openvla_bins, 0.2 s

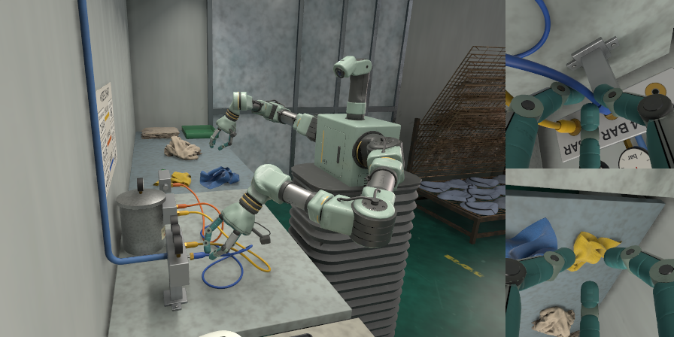R -172 -109 1622, -49 78 39, -87 -48 -13, 31, tips 0 -24 147, 20 12 147, -21 12 147. L -106 222 932, -61 79 6, 28 29 -92, 10, tips 0 13 147, 12 -7 148, -11 -6 147. Base. Camera 608, 3 -96 -29

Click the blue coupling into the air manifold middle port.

128 128 128 128 128 128 57 128 128 128 128 128 128 128 128 128 127 128 128 128 128 128 0 128 130 128 126 129 128 130 129 128 128 128 128
